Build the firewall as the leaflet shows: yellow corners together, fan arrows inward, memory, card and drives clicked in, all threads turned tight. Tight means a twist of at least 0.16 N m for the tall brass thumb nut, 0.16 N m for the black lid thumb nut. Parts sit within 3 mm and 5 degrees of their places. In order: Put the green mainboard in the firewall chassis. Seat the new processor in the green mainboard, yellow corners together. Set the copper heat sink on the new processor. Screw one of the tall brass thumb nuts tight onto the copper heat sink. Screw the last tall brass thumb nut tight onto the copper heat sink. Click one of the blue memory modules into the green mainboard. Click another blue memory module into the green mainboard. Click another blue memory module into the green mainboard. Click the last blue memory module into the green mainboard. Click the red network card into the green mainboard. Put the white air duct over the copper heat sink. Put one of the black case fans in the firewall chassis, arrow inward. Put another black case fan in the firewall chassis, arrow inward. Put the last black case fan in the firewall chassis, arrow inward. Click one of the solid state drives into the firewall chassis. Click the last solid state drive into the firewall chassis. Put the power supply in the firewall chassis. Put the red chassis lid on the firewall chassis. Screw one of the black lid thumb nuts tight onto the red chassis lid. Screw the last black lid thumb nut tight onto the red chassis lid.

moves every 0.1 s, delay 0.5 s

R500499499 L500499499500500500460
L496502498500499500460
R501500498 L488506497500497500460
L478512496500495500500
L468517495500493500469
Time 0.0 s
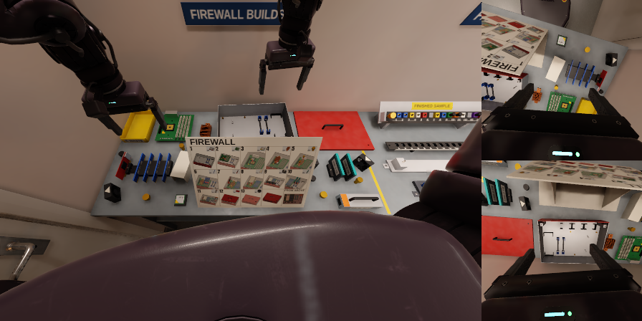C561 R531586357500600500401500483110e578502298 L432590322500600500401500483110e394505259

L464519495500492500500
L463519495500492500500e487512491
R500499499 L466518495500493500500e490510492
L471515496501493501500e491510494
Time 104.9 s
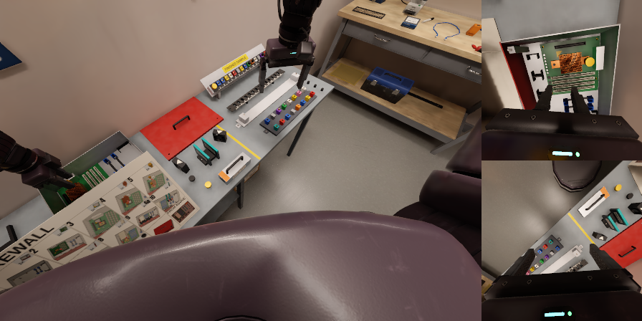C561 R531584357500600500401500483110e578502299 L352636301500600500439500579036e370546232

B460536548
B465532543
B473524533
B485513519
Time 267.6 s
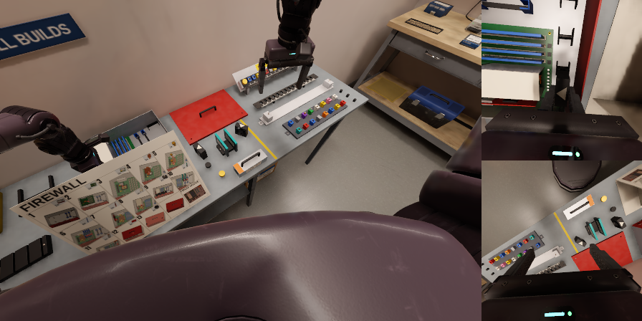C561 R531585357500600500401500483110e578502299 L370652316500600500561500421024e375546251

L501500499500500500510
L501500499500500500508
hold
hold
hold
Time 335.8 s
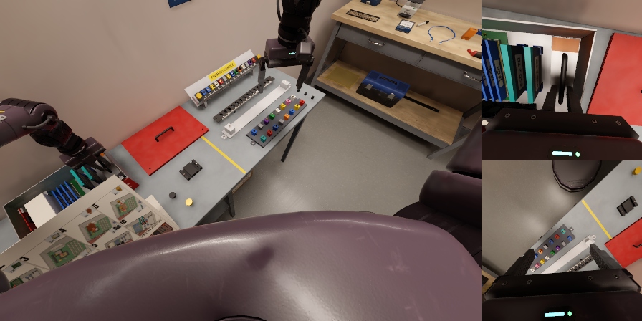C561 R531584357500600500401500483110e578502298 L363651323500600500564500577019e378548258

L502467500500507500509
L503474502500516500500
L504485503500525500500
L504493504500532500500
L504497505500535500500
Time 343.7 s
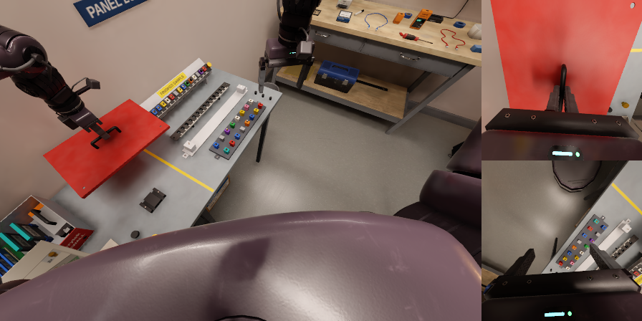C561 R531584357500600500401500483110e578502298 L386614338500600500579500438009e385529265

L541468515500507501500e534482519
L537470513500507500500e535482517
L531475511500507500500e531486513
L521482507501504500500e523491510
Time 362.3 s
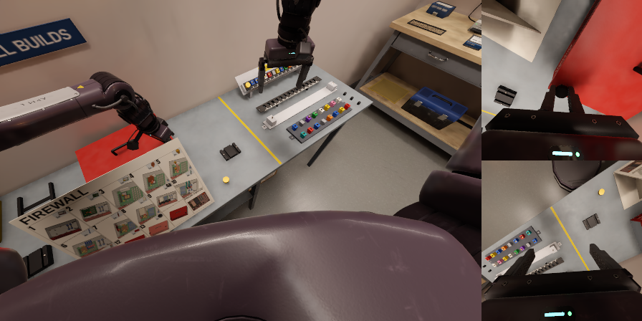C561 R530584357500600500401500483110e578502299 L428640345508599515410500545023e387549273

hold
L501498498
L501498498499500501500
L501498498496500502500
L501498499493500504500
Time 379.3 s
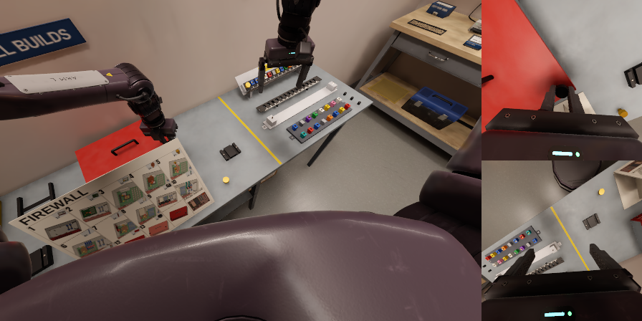C561 R530584357500600500401500483110e577502298 L428641345500600500598500478023e400537284

L501498501500553500500
L501498501500554500500
L501498500500551500500
L501498500500532500500
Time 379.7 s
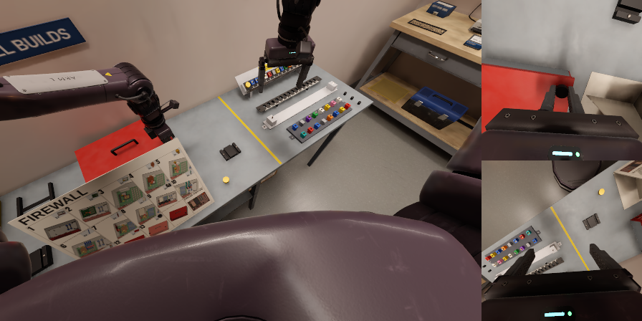C561 R530584357500600500401500483110e578502298 L428641345499600500551500414023e400536284

hold
hold
hold
L501498500500500500511
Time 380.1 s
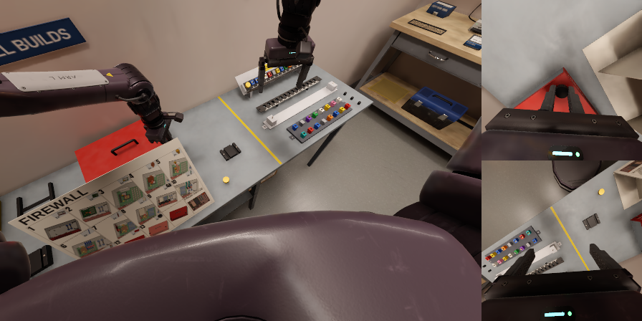C561 R530584357500600500401500483110e577502298 L428641345500600501476500403023e402534284

hold
hold
hold
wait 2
L500499498500488500500
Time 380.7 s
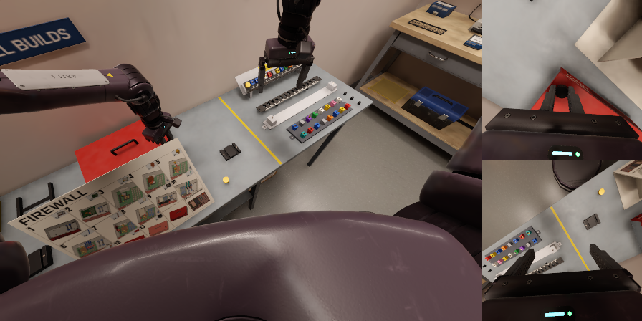C561 R531584357500600500401500483110e578502298 L428641345500600501467500406023e402533284

L500499498500467500500
L500500498500452500500
L500500499500448500500
L500499499500447500500
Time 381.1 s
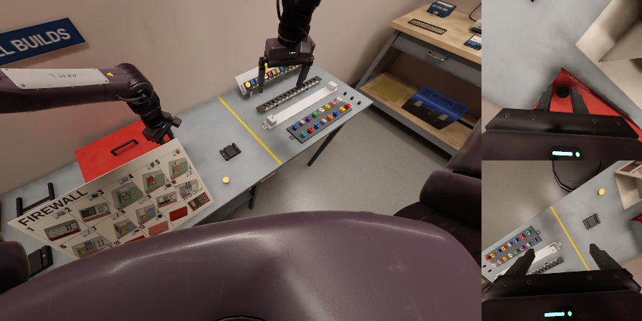C561 R530584357500600500401500483110e578502298 L428641345500600501467500406034e402533284

L500499499500447500500
L501500499500447500500
L501500498500447500500
L500499498501447500500
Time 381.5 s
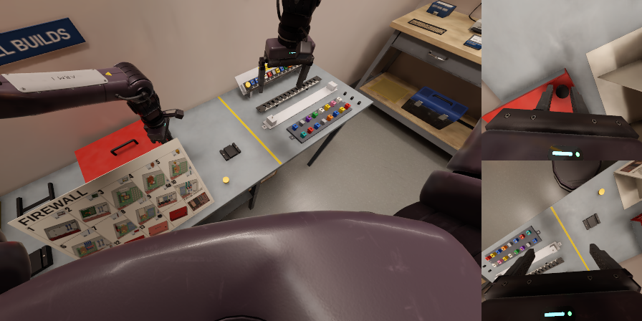C561 R531584357500600500401500483110e578502298 L428641345500600500528500404034e400537284

L500499499501447500500
L500499499500447500500e503506502
L500499499500447500500e503499503
L501499499500447500500e503498503
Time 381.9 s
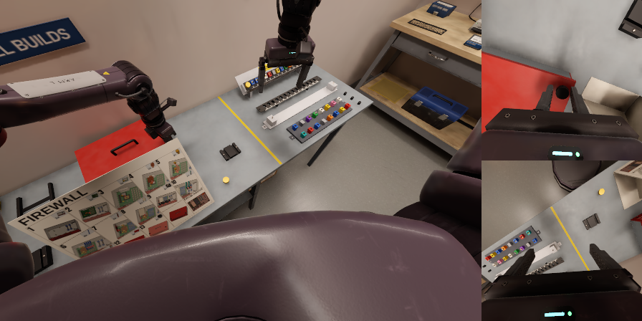C561 R530584357500600500401500483110e578502298 L428641345500600500589500454034e398543283

L501499498500447500500e502501502
L501499498500447500500e502502502
L500499499500447500500e504501503
L500499499500447500500e504501503
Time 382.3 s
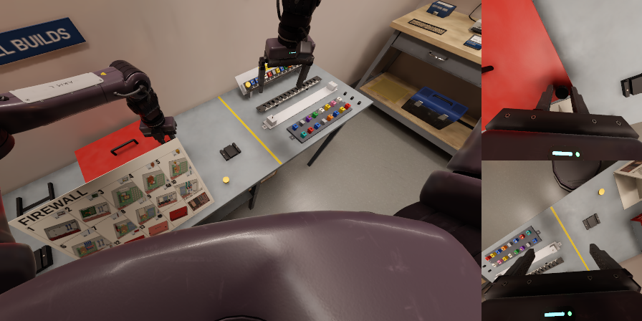C561 R531584357500600500401500483110e578502298 L428641345500600500594500533034e397545282

L500500498500447500500e502501502
L500500499500447500500e504501503
L501499499500447500500e504501503
L501499499500447500500e503500503
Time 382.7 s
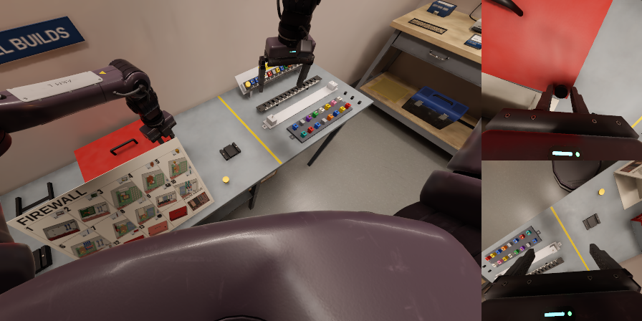C561 R531584357500600500401500483110e578501298 L428640345500600500542500591034e397545282

L500500498500447500500e502502502
L500499499500459500500
L500499498500480500500
hold
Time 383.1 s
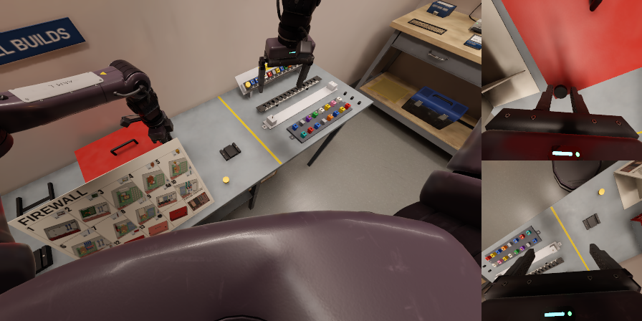C561 R530584357500600500401500483110e578502298 L428641345500600500463500593034e397545282

hold
L501499499500501500479
hold
hold
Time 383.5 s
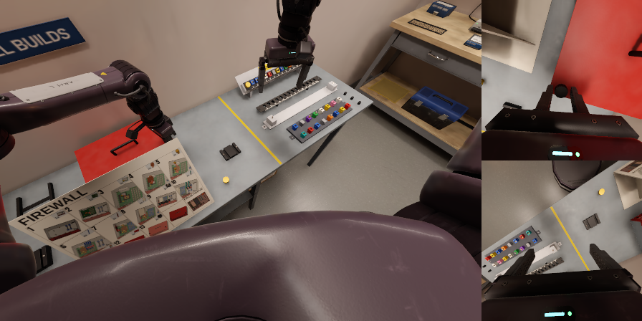C561 R531584357500600500401500483110e578502298 L428641345500600500418500558034e397546282

hold
hold
hold
L499499499500512500500
L499499499500533500500
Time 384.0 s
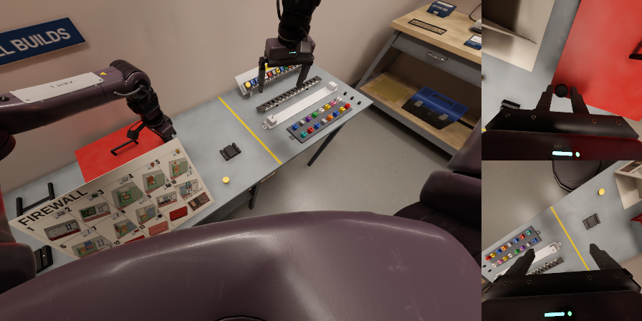C561 R531584357500600500401500483110e578502298 L428641345500600500419500558025e397546282

L499499499501548501500e506489504
L499499499501553500500
L499499500500554500500
L499499500501554500500
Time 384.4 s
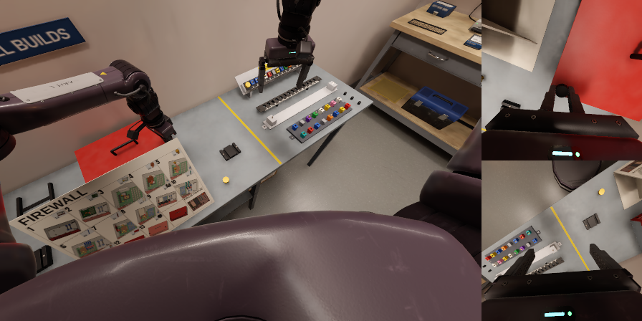C561 R530584357500600500401500483110e577502298 L428641345500600500423500564023e397546282

L499499500501554500500e509487505
L498499500501554500500
L498499501501553500500e505495503
L499499501501553500500e502502502
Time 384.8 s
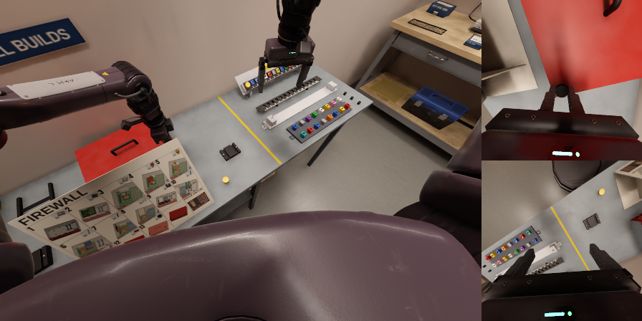C561 R530584357500600500401500483110e577502298 L428641345500600500488500599023e398542283

L499499501501554500500
L499499502501554500500e502503502
L499499502501554500500
L499499502501554500500e502503502
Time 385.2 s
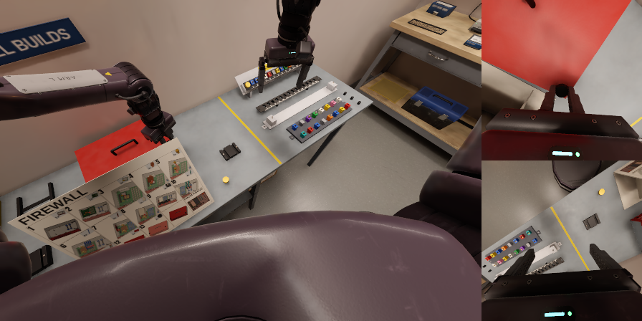C561 R530584357500600500401500483110e577502298 L428641344500600499563500578023e400537284

L500499502501554500500
L500499502500554500500e504501503
L500499502500554500500
L501499502500553499500e503500502
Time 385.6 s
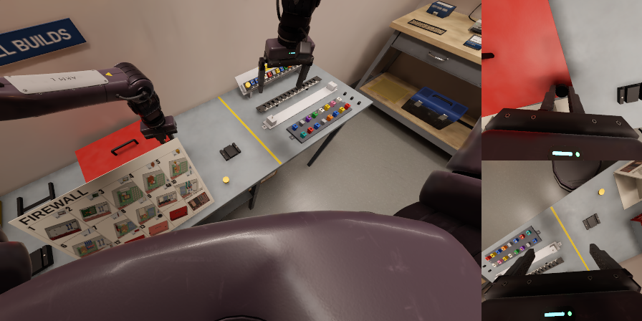C561 R530584357500600500401500483110e577502299 L428641345500600500600500508023e400537284

L501499502500553499500e502503502
L501499501500554499500
L502499501500554499500
L502499501500554500500
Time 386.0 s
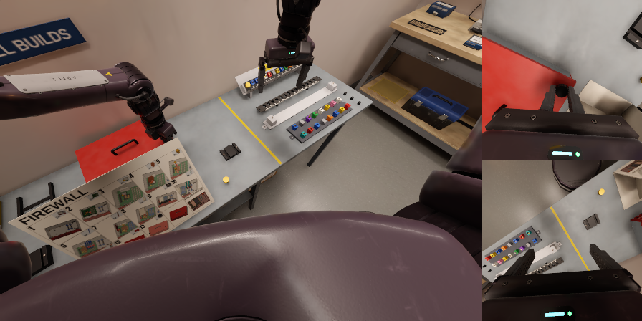C561 R530584357500600500401500483110e577502299 L428641345499600500575500433023e401536284

L502499500500542500500
L502499500500521500500
hold
hold
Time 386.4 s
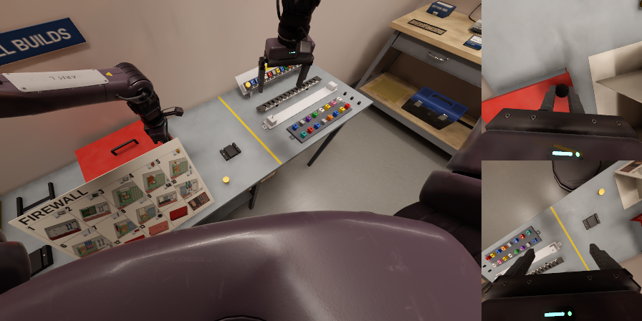C561 R530584357500600500401500483110e577502298 L428641345499600500514500401023e401536284

L502499500500501500510
hold
hold
hold
